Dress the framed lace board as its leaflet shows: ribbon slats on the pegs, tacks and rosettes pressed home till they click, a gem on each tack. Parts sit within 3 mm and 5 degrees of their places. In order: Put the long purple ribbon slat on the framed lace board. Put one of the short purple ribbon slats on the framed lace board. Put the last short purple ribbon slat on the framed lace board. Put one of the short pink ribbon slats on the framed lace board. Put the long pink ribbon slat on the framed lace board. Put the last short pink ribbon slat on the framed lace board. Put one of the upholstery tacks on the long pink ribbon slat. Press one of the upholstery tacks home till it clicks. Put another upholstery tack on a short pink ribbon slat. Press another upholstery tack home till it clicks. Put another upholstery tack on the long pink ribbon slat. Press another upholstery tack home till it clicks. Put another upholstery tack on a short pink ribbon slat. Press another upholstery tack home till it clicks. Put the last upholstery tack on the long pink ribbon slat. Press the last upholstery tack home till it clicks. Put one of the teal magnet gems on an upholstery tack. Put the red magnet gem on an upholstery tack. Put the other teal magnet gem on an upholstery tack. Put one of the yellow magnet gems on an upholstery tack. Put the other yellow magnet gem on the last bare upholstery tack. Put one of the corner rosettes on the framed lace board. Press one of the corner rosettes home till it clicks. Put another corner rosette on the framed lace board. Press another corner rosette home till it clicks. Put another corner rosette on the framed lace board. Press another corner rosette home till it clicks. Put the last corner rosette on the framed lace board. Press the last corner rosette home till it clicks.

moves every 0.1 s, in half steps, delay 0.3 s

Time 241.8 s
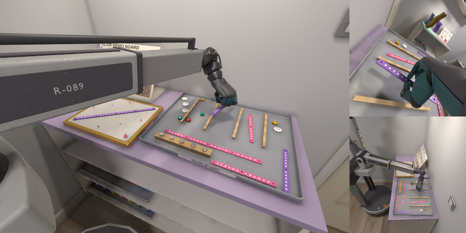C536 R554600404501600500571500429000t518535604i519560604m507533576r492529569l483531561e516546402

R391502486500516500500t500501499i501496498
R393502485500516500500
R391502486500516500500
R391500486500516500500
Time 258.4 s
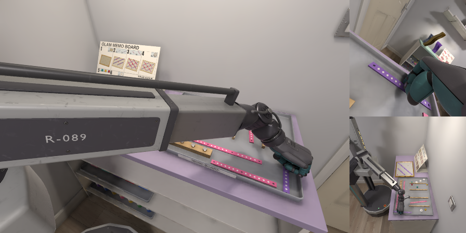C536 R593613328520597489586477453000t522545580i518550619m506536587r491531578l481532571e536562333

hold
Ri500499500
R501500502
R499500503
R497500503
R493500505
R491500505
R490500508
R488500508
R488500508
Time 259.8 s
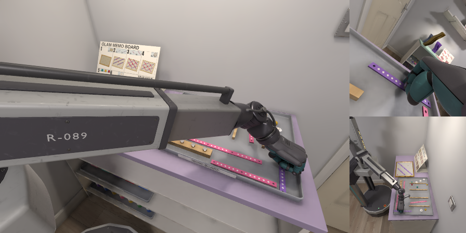C536 R590613330520597489586477453000t522545580i518550619m506536587r491531578l481532571e533562334

hold
hold
R500468500
R500438500
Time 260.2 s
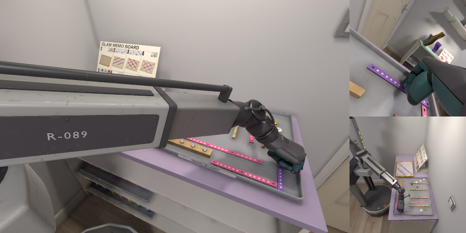C536 R589612330520597489586478453000t522545580i518550619m506536587r491531578l481532571e532561335

R500424500
R501432502
R501456502
hold
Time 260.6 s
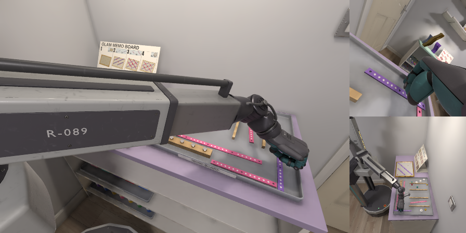C536 R589605330520597489586478453000t522545580i518550619m506536587r491531578l481532571e532556334

hold
hold
R501500502
Ri500501500
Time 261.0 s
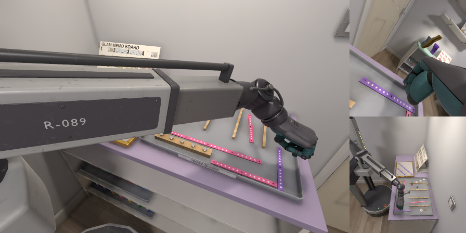C536 R589596330520597489586478453000t522545580i518550619m506536587r491531578l481532571e532548334

Rt499500506i499508502
Rt497491525i497525504
Rt495466540i498542501
Rt494448535i499543498l501500500
Ri500530495
Rt498472503
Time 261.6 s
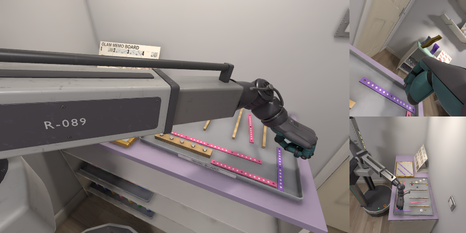C536 R589596330520597489586478453000t521545588i517559622m506536587r491531578l481532571e532548334

Rl501500500
hold
R501502502501500502500t500501500i500498501
R498514505505500509500t500506500i500495502
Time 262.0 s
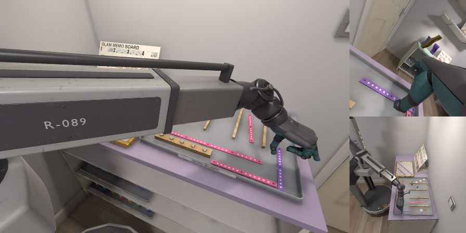C536 R589596330520597489586478453059t515495623i515602619m506536587r491531578l481532571e532548334

R496524508509500514500t500509500i500492502
R498518507506500511500t500511500i500491502
Rt500510497i500491499
R501500502501500502500t500511490i500491495
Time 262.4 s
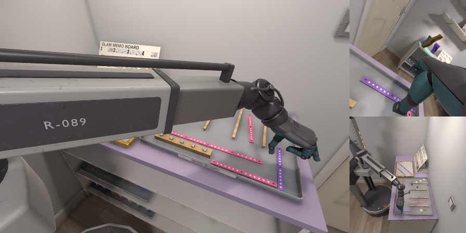C536 R589597330517598491586480453061t515493622i515601619m506536587r491531578l481532571e533548334

Rt500510487i500491490
Rt501509488i501491486
Rt501509492i501490489
Rt501509494i501490493
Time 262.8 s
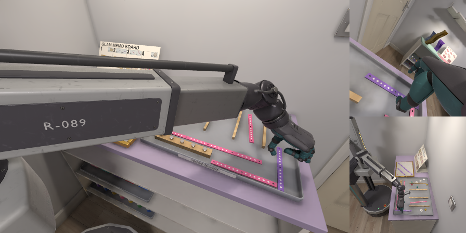C536 R588599331513599493587486453041t515507619i515589620m506536587r491531578l481532571e534548334

Rt501510497i501489498
Rt501510498i501494499
Rt501504499i501495500
Ri500496500
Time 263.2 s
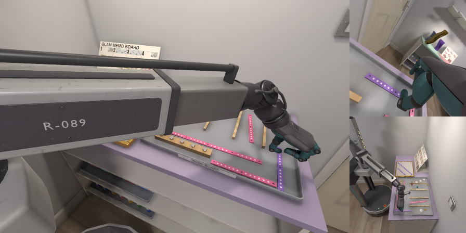C536 R588599331512599494587486452023t517519606i516577606m506536587r491531578l481532571e534548334

Rt500501500i500496500
Ri500498500
Rt499500499i500498499r500500499
Rt500502499i501496499m500499496r500499496l502500497
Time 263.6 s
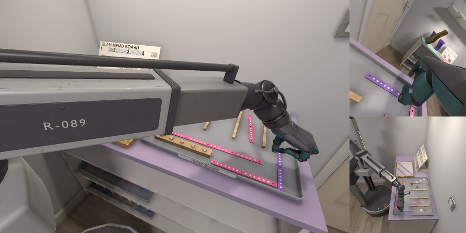C536 R588599331512599494587486452011t518526604i517569605m506536587r491531578l481532571e534548334

Rt500501500i500499500m499500500r500500499l501500500
Rt500502500i500498499m500500499r500500499l501500499
R499502503501500502500t500500501i499502501m500501502r500500501l500501502
R498516505505500509500r500500501
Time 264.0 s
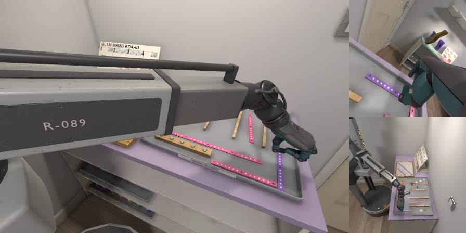C536 R588599331512599494587486452007t517528603i518565605m506536585r491531577l482532569e534548334

R497532510511500517500
R497540510511500517500i500501500
R498536507507500513500
R499522504503500508500
hold
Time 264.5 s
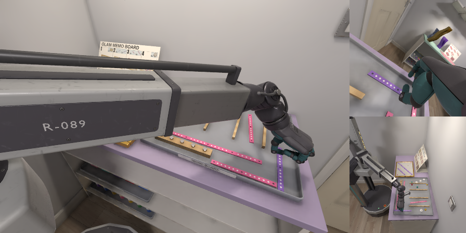C536 R587603332506600497587493452008t517529604i518567606m506537586r491531578l481532570e536549333

hold
hold
hold
hold
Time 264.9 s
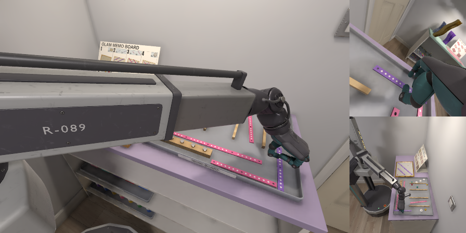C536 R587608333500600500588500452008t517529604i518567605m506537587r491531578l481533571e539552333

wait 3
R500512500500498500500
R500524500500496500500
R500530500500494500500
R500530500500494500500
R500524500
R500518500
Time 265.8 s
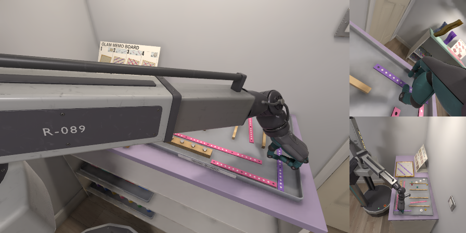C536 R587610333500600500588500453008t517529604i518567605m506537587r491531578l481533571e539553333

R500512500
R501508502
hold
hold
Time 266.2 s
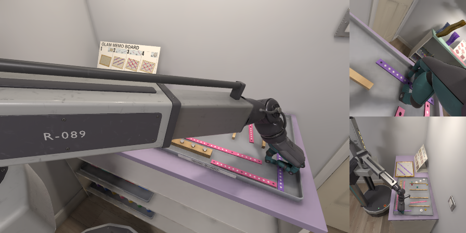C536 R587615333500600500590500455008t517529604i518567605m506537587r491531578l481533571e539558332

Rt500502499i500499500
Rt500505500i500496500
hold
hold
Rt500502500i500496500
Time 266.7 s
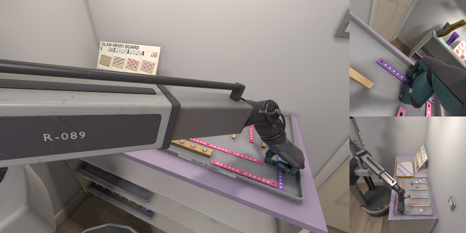C536 R587616333500600500589500455007t517529604i518567605m506537587r491531578l481533571e539559332

Ri500495500
Rt500502500
R499502503t500502500i501495499
Rt500501500i501495499
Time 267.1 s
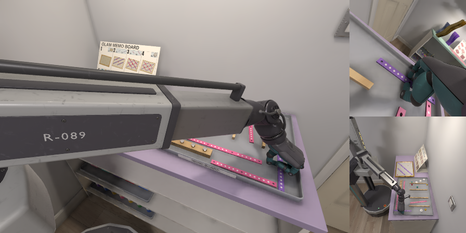C536 R587616333500600500589500455001t517534604i518564605m506537587r491531578l481533571e539559332

Rt500500499i500498499m500499500r500500499l501500500
Rt501501498i501498499m500498496r500499496l502499497
Rt501502498i500498499l502499496
Rt501504498i501497499m500498496r500499496
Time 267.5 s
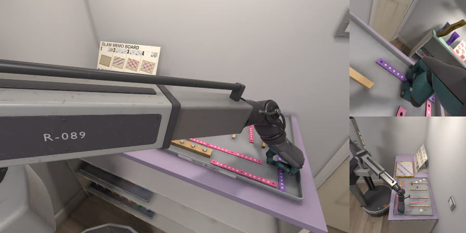C536 R587616333500600500589500455000t517535605i519560604m506537587r491531578l481533571e539559332

Ri500497499m500498496r500499496l501499496
Rm500498496r500499496l501499496
Rm500499496r500499496
R501498502m500499496r500499496l501500498
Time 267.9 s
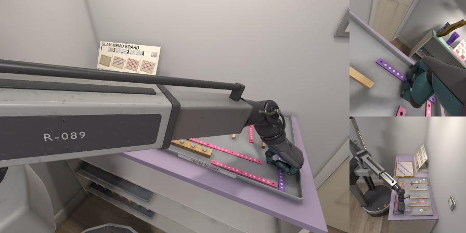C536 R587616333500600500589500455000t518535604i519560604m506534583r491530575l482531567e538559332

R501492502
R501486502
R500482500t500502499i501496498m500500498r500500497l501501499
R500480500
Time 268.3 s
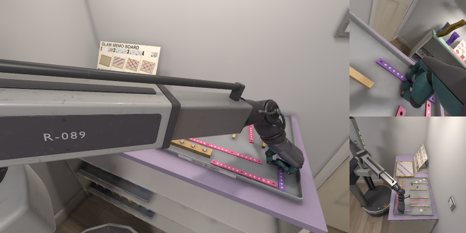C536 R587615333500600500589500455000t518535604i519560604m507533578r492529571l483530562e538558332

R500478500
R501474502
R501472502
R501470502
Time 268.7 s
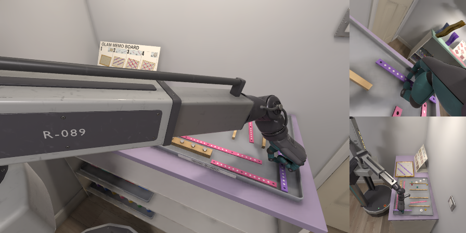C536 R587612333500600500589500455000t518535604i519560604m507533575r492529569l483531561e538555332

R500474500
R500484500
R501494502
hold
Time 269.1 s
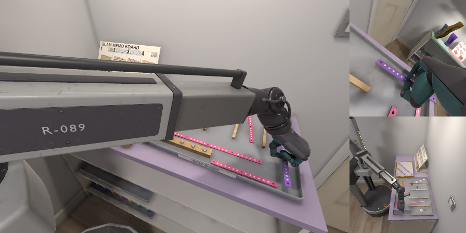C536 R587606333500600500589500455000t518535604i519560604m507533575r492529569l483531560e538550332

hold
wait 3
R491484512500494500500
R477470525500488500500
R457474545500478500500
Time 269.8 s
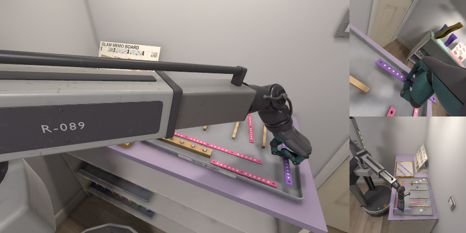C536 R587604333500600500589500455000t518535604i519560604m507533575r492529569l483531560e538549332

R441490561501468502500
R431500569499462503500
R428502572501462502500
R427500575501462502500
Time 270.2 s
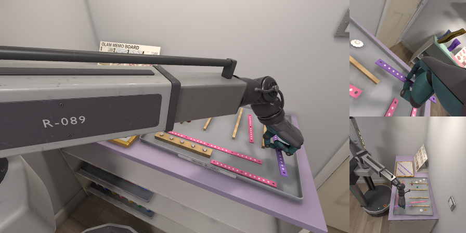C536 R580600339500600500594500466000t518535604i519560604m507533575r492529569l483531560e533545334

R423500576501462502500
R421502577501462502500
R419502576501462504500
R416502575501462504500
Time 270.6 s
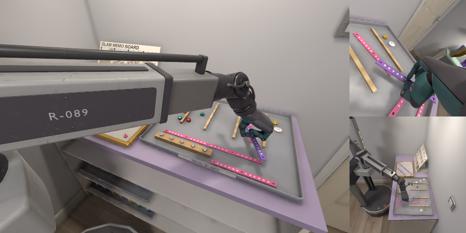C536 R565600354499600499600501493000t518535604i519560604m507533575r492529569l483531560e519544339

R416500573503464503500
R416500573503464503500
R413502572501464504500
R410502568501464504500
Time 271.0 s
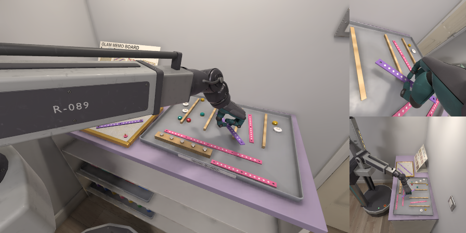C536 R548600369498600499598502520000t518535604i519560604m507533575r492529569l483531560e505544345

R409502567501464504500
R408500565503464503500
R408500563503466503500
R405500560503466503500
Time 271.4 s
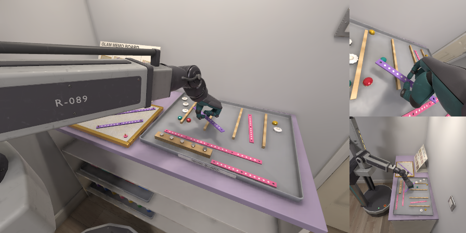C536 R529600383497600499590503544000t518535604i519560604m507533575r492529569l483531560e492544351

R404502558502466506500
R403502556502466506500
R402500552501466504500
R399500549503466503500
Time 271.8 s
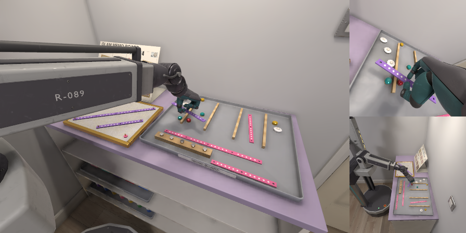C536 R509600396497600499576503564000t518535604i519560604m507533575r492529569l483531560e479543356

R398500547503466503500
R397502545504466505500
R397502543502466506500
R396500542502464506500
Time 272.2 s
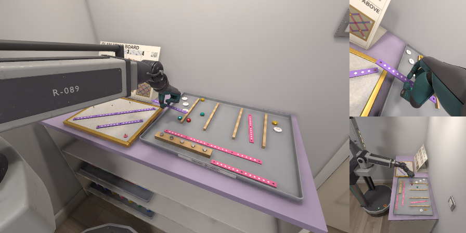C536 R488600406495600499559504581000t518535604i519560604m507533575r492529569l483531560e467543361

R395500540501464504500
R396502535503464503500
R395502533504466505500
R393500532504464505500
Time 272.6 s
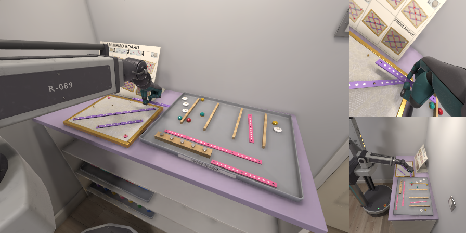C536 R466600415494600498537504593000t518535604i519560604m507533575r492529569l483531560e455543365

R392500530502462506500
R393500528502462506500
R395500527504464505500
R402500524504466505500
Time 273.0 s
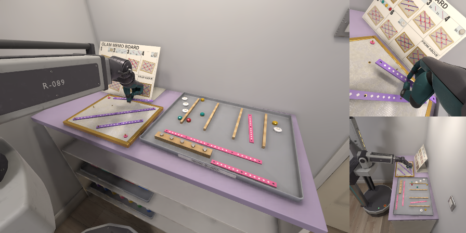C536 R444600421493600499512502599000t518535604i519560604m507533575r492529569l483531560e443544370

R416504520502468506500
R443518514501478504500
R471532508501488504500
R491524503
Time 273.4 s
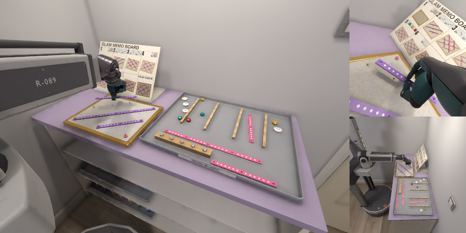C536 R423600426492600498487501599000t518535604i519560604m507533575r492529569l483531560e432544375

R501510502
hold
hold
hold
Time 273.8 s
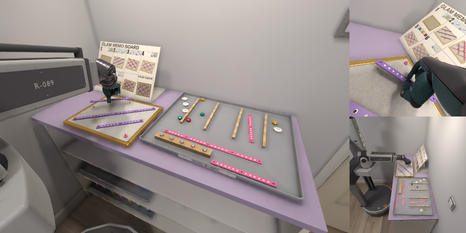C536 R416604427491600498479500598000t518535604i519560604m507533575r492529569l483531560e428548378

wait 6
R504498499
hold
Rt499502499i501496497
hold
hold
R503506501501500497500
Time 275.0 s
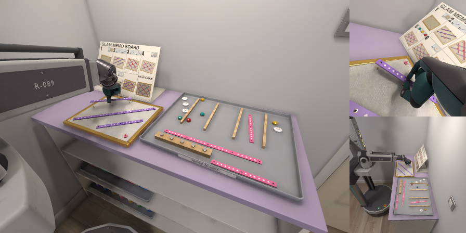C536 R417605427490600498479500598000t518535604i519560604m507533575r492529569l483531560e429548378

R500514500501500496500
R500518500500502494500
R500516500501502496500
R502508499501500497500
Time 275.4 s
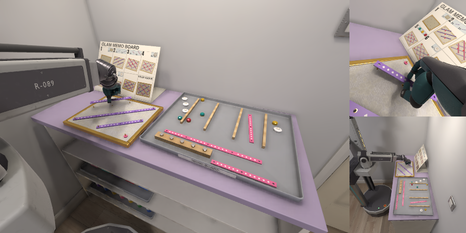C536 R417605427491600498479500598000t518535605i519559603m507533575r492529569l483531560e428549378

R502502499
hold
hold
hold
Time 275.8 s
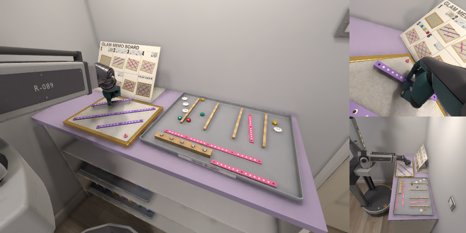C536 R416608427494600499480500598000t518535605i519559603m507533575r492529569l483531560e427551378

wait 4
R503500501499506503500
R501502502498512505500
Rt500503498i500497499
hold
hold
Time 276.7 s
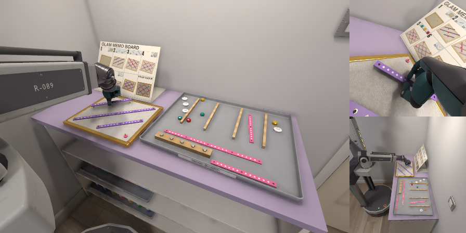C536 R416608427494600499481500598000t518535605i519559603m507533575r492529569l483531560e427551378

hold
hold
hold
hold
